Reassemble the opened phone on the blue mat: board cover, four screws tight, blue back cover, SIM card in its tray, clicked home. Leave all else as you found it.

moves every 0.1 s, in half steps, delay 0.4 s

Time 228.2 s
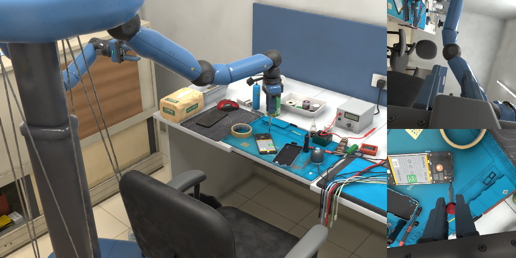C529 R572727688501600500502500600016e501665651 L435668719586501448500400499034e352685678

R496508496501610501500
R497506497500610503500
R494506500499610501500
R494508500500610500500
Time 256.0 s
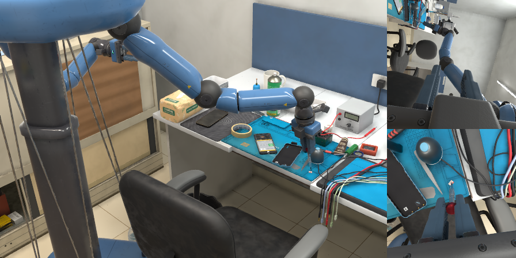C529 R597728613514598511565499424016e511662613 L435668719586501449500400499034e352685678

R500500500500500500500
hold
hold
hold
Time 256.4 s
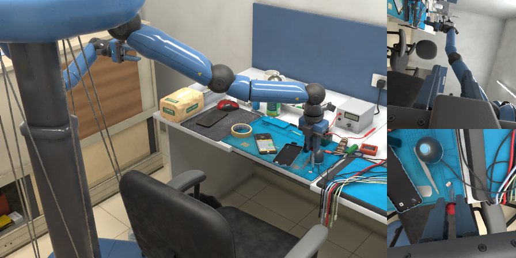C529 R600728613508599508571500429016e516655614 L435668719586501449500400499034e352685678

hold
R499502499
R497504500
hold
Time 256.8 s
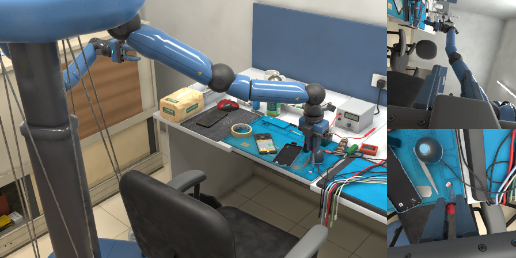C529 R600728613508599508571500430016e517654614 L435668719586501449500400499034e352685678

R500502500
hold
hold
R497500500
R496500501
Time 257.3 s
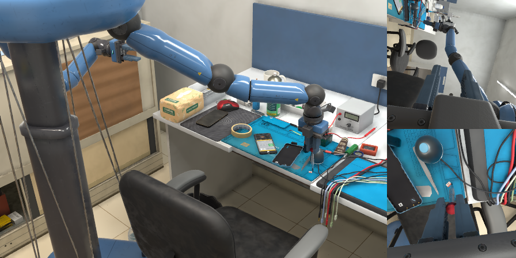C529 R599729613508599508571500430016e517654614 L435668719586501448500400499034e352685678

R494500500
R493500501
R493500501
R494500503
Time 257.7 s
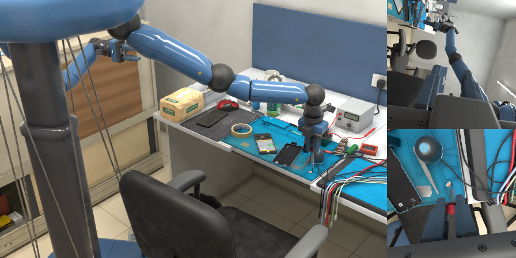C529 R599729613509599508571500430016e516655614 L435668719586501449500400499034e352685678

R494500503
R496500501
R497500500
R497500500
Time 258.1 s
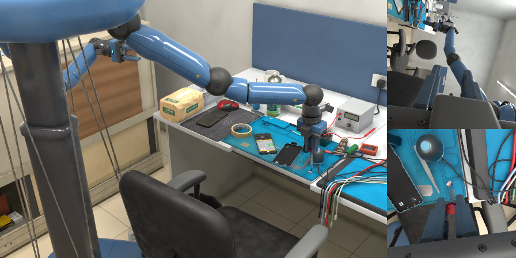C529 R598729613509599508571499429016e514658614 L435668719586501448500400499034e352685678

hold
hold
hold
R497500500
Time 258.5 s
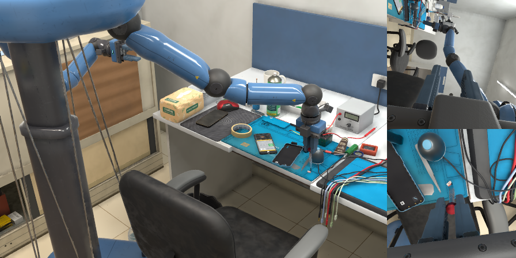C529 R598729614509599508571500430016e513659614 L435668719586501448500400499034e352685678

R496500499
R494500497
R494500497
R496500499
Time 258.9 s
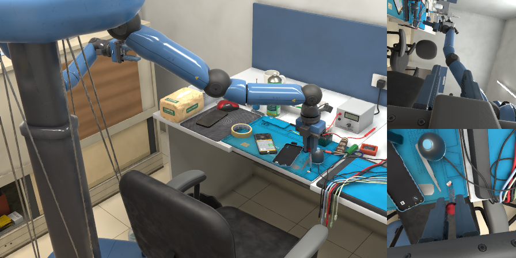C529 R597729614509599508571500430016e513659614 L435668719586501449500400499034e352685678

R494500500
hold
R496500501
hold
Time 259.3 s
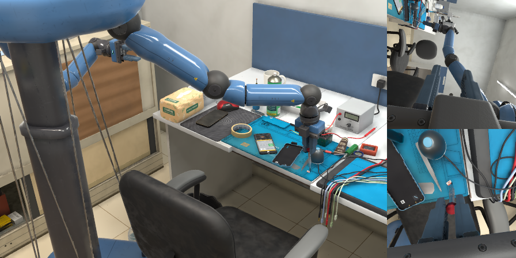C529 R596729613509599508571500430016e512660614 L435668719586501449500400499034e352685678

hold
hold
hold
R501500499
